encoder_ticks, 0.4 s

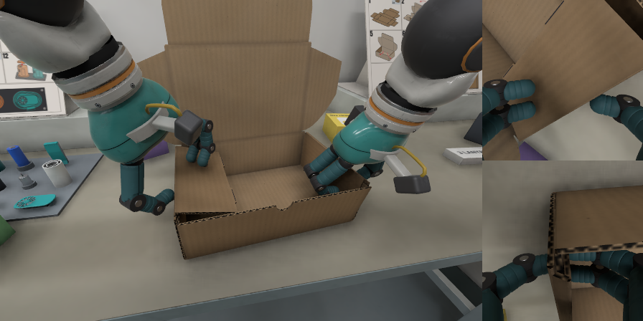R joints 106 52 -123 112 65 -38 -9, 462 -154 24, 28 10 -95, -24 97 3, 4, tips 0 -11 129, 12 10 128, -12 10 128. L joints 83 56 -85 121 60 -61 60, 429 79 68, 30 -24 -92, -79 48 -38, 48, tips 0 33 129, 12 -32 131, -12 -32 131. Torso joints 479. Base. Head 0 33. Camera 197 0 253, 84 0 -55, 0 -100 0
3257,2642,651,3321,2789,1621,1946,4,0,-11,129,12,10,128,-12,10,128,2989,2680,1082,3425,2726,1358,2726,48,0,33,129,12,-32,131,-12,-32,131,479,0,0,2048,2048,2425

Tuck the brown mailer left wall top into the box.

3255,2639,652,3318,2789,1622,1948,0,0,5,118,12,-1,122,-12,0,123,3003,2690,1063,3414,2791,1422,2509,47,0,33,129,12,-32,132,-12,-32,130,478,0,0,2048,2048,2425
